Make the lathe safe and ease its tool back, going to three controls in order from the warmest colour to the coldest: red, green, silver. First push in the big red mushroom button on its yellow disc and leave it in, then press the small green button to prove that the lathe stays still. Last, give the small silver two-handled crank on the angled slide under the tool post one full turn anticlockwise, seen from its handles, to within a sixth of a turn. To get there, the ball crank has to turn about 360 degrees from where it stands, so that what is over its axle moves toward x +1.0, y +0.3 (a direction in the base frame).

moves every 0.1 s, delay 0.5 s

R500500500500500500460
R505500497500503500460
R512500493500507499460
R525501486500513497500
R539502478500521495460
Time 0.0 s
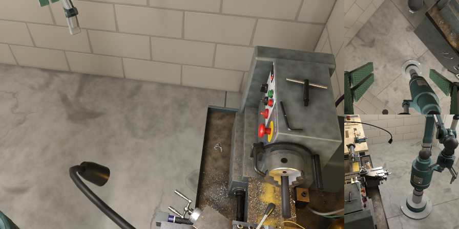C552 R424640448500600500559500419164e357539303

R549503473500526494460
R552503471500528494460
R553503470500529493460
R554503469500529492460
R554503470501529492460
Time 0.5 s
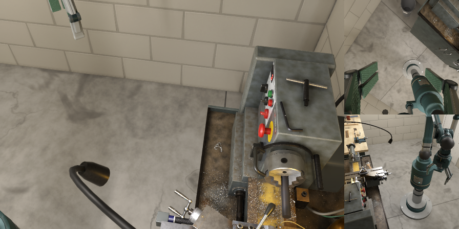C552 R438641440504600500536499407124e355540303

R555503470502529491460
R553503470502529491460
R553503470502529491460
R554503470503529491460
R554503470504529491500
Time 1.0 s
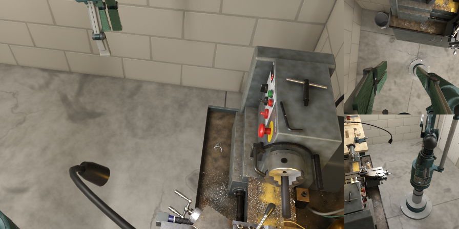C552 R468642424512599499481501402070e353539306

R555504471504528491500
R554504471505528491500
R554504471505528490500
R554504470506528490500
R554506472507528491500
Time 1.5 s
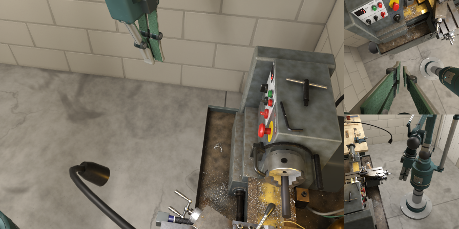C552 R494644410521598497437512423000e356539311

R554506471507528491500
R554507473508527490500
R551508474508526490500
R541508480506521492500
R528508488504514494500
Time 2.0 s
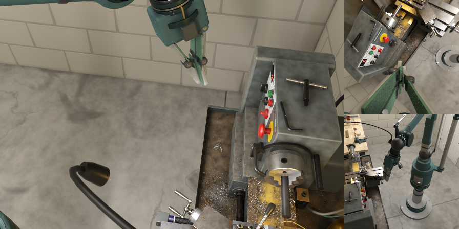C552 R524647394531595496410529468000e365539318

R515505494502508496500
hold
R501500500
hold
hold
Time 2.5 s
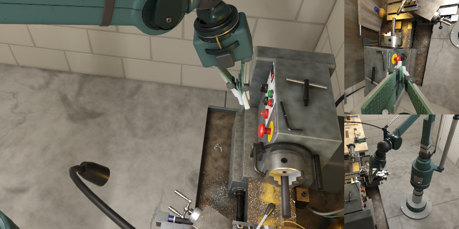C552 R549651382540591494410541513000e377539324

R500502500
R500508500e499508500
R500515500e499516499
R500521501e499520500
R500524500e501520500
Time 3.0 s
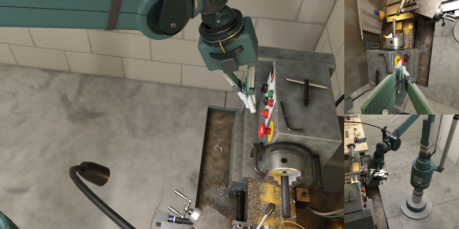C552 R550652382541591493410542514000e377539324

R500524500e500520500
R500521500e500520500
R500518500e499520500
R500519500e499520500
R500520500e499520500
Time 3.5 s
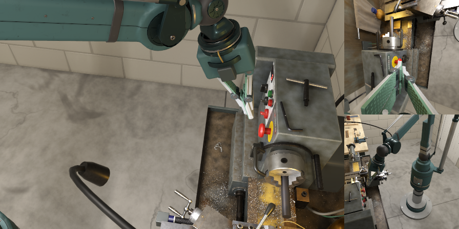C552 R550661382542591493410542514000e378547324

R500520500e499520500
R500519500e499520500
R500516500e498520499
R500510500e497516499
hold
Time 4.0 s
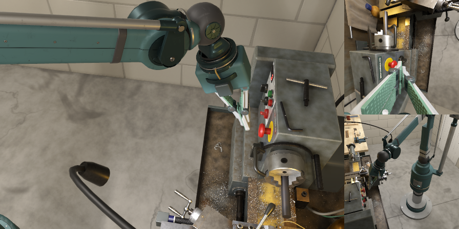C552 R550672382542591493410542514000e378558324

hold
hold
hold
hold
R508500499
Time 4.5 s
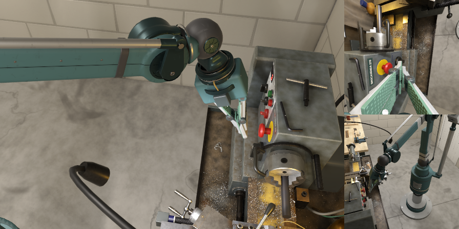C552 R550679382542591493410542514000e377567324

R515500498
R519500497
R518499497
R516500497
R511500498
R507500499
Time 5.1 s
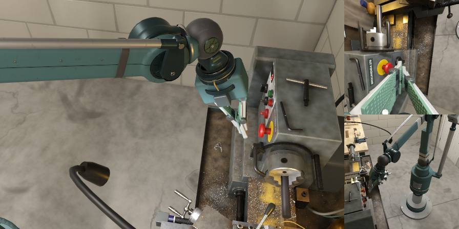C552 R552679382542591493410542514000e380567325

hold
hold
R497500501
R491499504
R486497517
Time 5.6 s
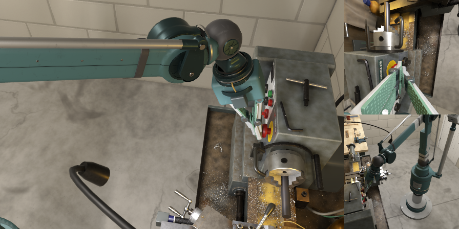C552 R559679381541591493410541514000e385568327

R486494530
R492492540
R500490544
R508491545
R514491541
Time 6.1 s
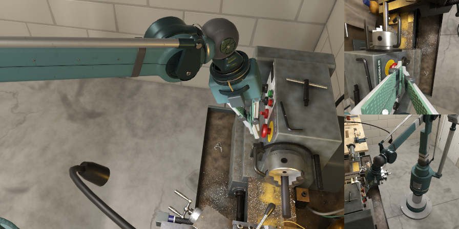C552 R555678386542591493410542514000e383568326

R523493532
R528495520
R525497508
R519499500
R514500496
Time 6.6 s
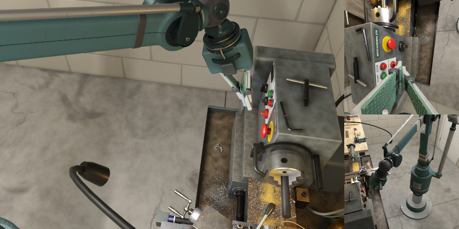C552 R557673407541591492410542514000e390569333

R510501497
R505500498
hold
hold
R497500500500499498500
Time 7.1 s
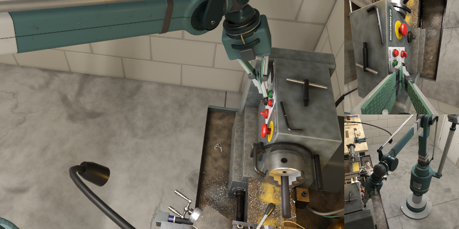C552 R568672412541591493410541514000e400572339

R488501501498498497500
R475503500491496492500
R466505497483494487530
R460506492478492485500
R459510486476492486500
R458513481475493488500
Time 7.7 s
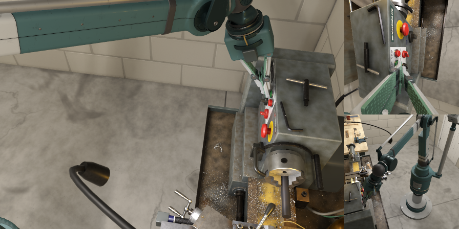C552 R567672412542591493410542514000e398572338

R459514477474494490500
R459515473473495492500
R458516471472495493500
R458518469472496495500
R457518466472498497500
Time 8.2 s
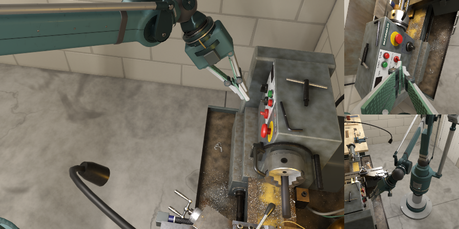C552 R548676407565571472424563484016e381568333

R458518463472499499500
R458517461473500501500
R460517460475501503500
R461516459476501505500
R462514457477502507500
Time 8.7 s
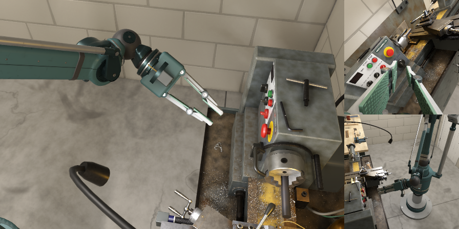C552 R525684392580538453440557444030e376567332

R463512456479502508500
R471508458482502509500
R480504463487502508500
R494502475493502506500
R505501485497502503500
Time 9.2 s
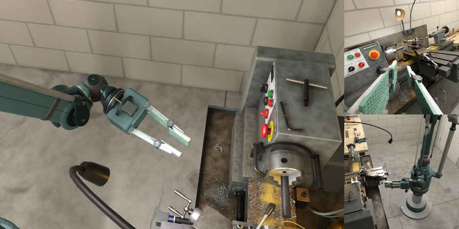C552 R503693370582514445443523421030e378568335

R511500490
R510500492
R505500496
hold
hold
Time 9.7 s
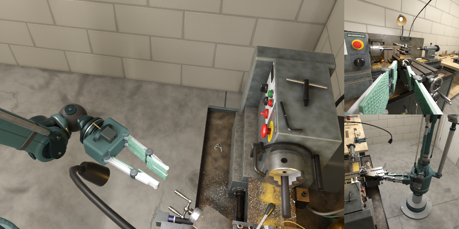C552 R493696352582508443443496418030e375567331

hold
R505501495
R511501491
R515501489
R516501488
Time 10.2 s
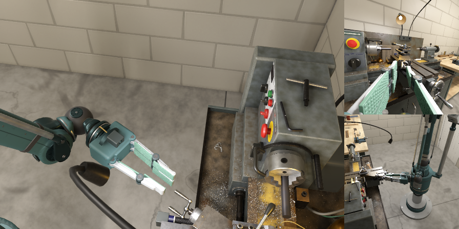C552 R496696349581509441442495419030e376567331

R514500489
R510500492
R506500496500500500500
R502500499
hold
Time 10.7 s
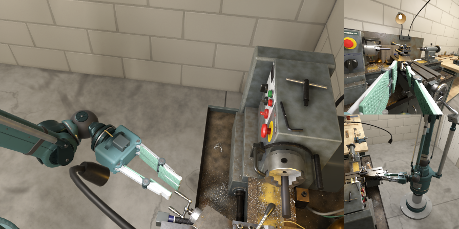C552 R502697345580509441441495419030e378567331

R500500500500500500470
hold
hold
hold
hold
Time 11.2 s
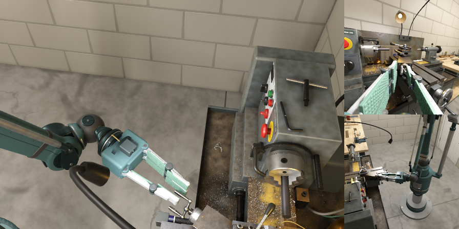C552 R505697342580509441441495419030e379568331

hold
hold
hold
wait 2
R501502502
R503505504499499501500
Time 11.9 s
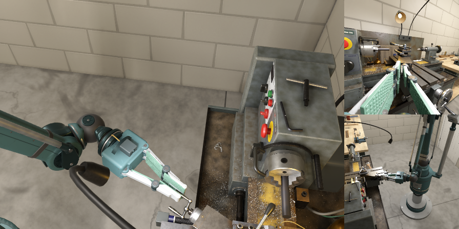C552 R505697342580509441441495420008e379568331

R504509506498498502500
R504512505497497503500
R503514504497498505500
R501515501497499506500
R498515498497499506500
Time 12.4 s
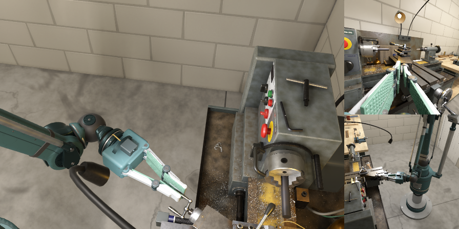C552 R506698343579508439440493420008e382568333

R496514495498499505500
R494512492498500506500
R492510490497501505500
R491506487499501504500
R491502487
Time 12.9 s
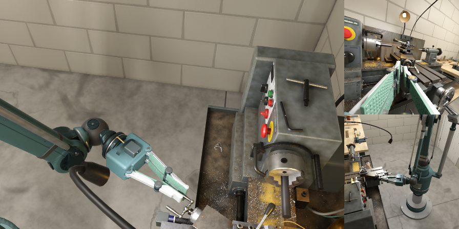C552 R506704344581506442443483420008e391571342

R489498485506501498500
R491494487510502494500
R492490488513502491500
R493487491514502490500
R496485494511500492500
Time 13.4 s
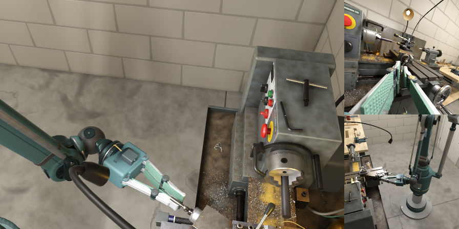C552 R502708339581508442445477420008e392571342

R498484497507499495500
R501485500503499499500
R503485503500499501500
R505487506498498501500
R506489508498498501500
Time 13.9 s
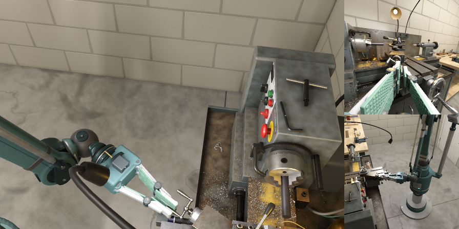C552 R499704334580508440440501420008e384569335

R508492510498498501500
R509495511498498502500
R510498512498498502500
R509501512499498502500
R508503510500498502500
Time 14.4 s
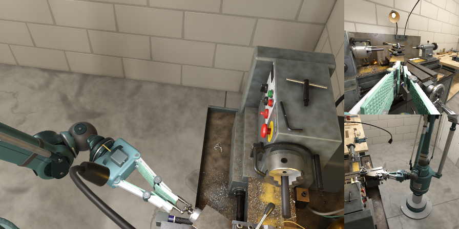C552 R501697337579508440440500420008e376567328

R507504509500498502500
R505503506
hold
R502501502
hold
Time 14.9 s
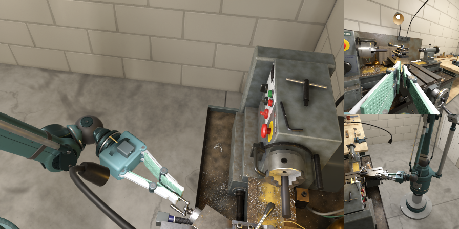C552 R504696341579507440440495420008e380568332

hold
hold
R502500502501498501528
hold
hold
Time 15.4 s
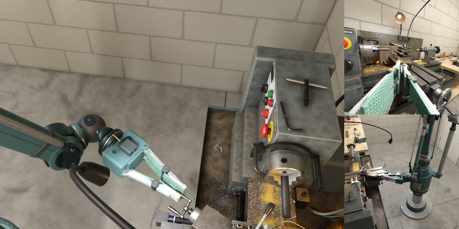C552 R505697342580507440440494420008e381568333

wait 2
R499500499
R498501500
R495501503
R490500508501500500540
R481499515501500501540
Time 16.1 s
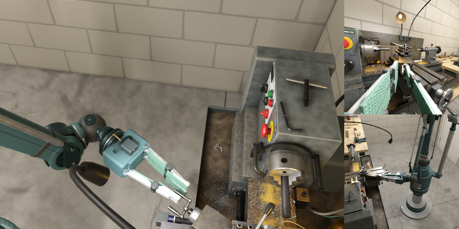C552 R505697343580508441441494419036e380568332

R473498521502500502540
R467494524505500503540
R466489525507501504540
R468484523507501505540
R474481520506500504528
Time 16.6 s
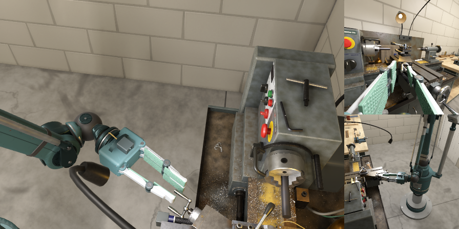C552 R500697347580509441442495419036e377567331

R481484512504500503500
R491490507502500501500
R497495503
R499499501
hold
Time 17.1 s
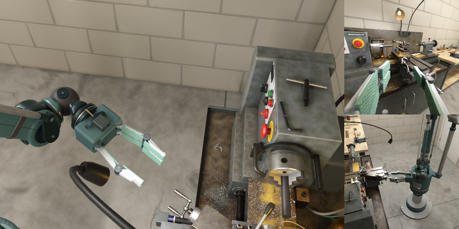C552 R482689360578523442441500419076e360566313

R500500500500500500500
hold
hold
hold
hold
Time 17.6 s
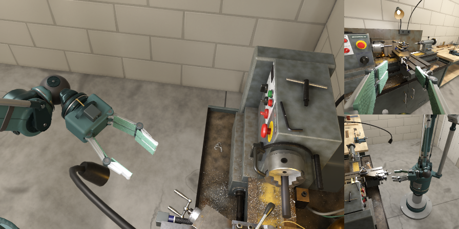C552 R480687361578524443441500419090e357566308

hold
hold
hold
hold
hold
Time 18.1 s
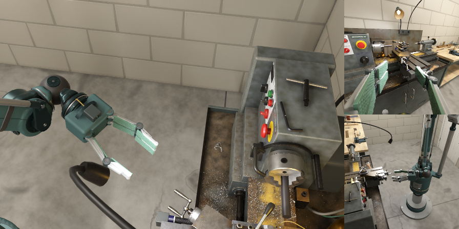C552 R480687361578524443441500419090e357566308

hold
hold
hold
hold
hold
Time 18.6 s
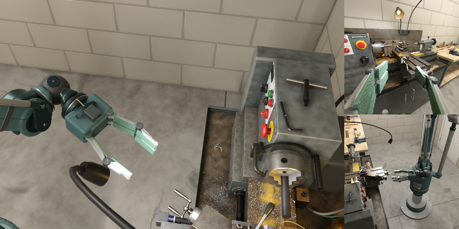C552 R480687361578524443441500419090e357566308

done
